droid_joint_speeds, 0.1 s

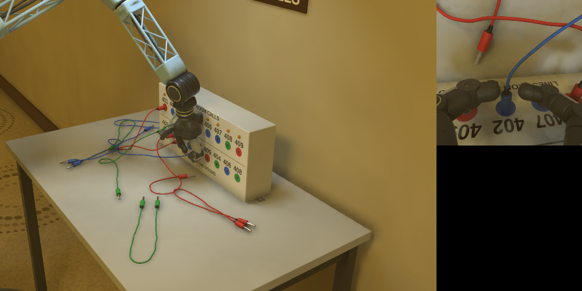R joints -12 59 -34 98 -110 -43 17, 774 -84 71, 16 20 -97, -17 97 17, 21, tips 0 -23 158, 30 124 157, 0 21 160, -30 127 154. Torso joints 663. Base. Camera 136 -1589 888, 40 81 -43, 90 -43 3

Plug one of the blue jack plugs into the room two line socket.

[-0.04, -0.19, -0.08, 0.17, -0.07, -0.05, -0.02, 0.86, 0.000, 0.000, 0.000, 0.000, 0.000, 0.000, 0.000, 0.000, 0.000, 0.000, 0.016, -0.007, 0.001, 0.000, 0.000, 0.00]
